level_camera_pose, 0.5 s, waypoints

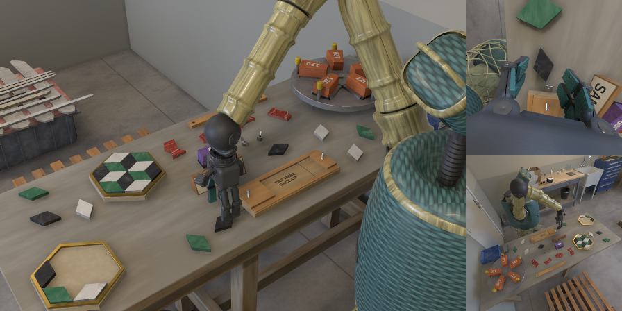R -26 969 1032, 0 100 0, -46 0 89, 65. Base. Camera 1039, 0 62 79, 100 0 0
R493742508500600500454500589065 B500500500

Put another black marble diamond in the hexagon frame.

R494743508500600500454500589065
